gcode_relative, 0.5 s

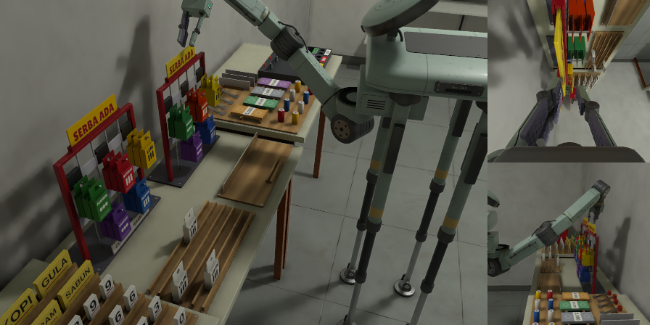R 779 45 1208, 9 70 -71, -99 12 0, 24. Base. Camera 284 1343 1729, 19 -78 -59, -97 -23 0

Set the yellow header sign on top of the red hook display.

G91 G1 X-90.3 Y10.0 Z4.2 A-0.3 B0.2 C-0.2 S24.0
M100 (base) 0.1 -0.3 0.0
